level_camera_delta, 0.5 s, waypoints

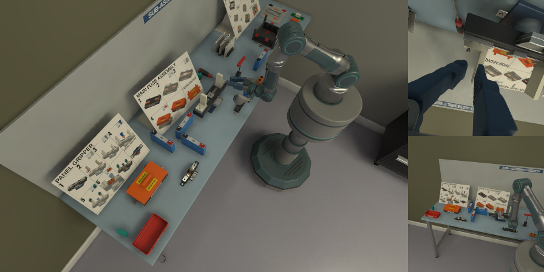R 215 1186 1003, -84 25 49, -51 -1 -86, 18. Base. Camera 1334, 5 88 47, 100 -6 0

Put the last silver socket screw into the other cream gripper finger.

R567553406497515495500 B500500500
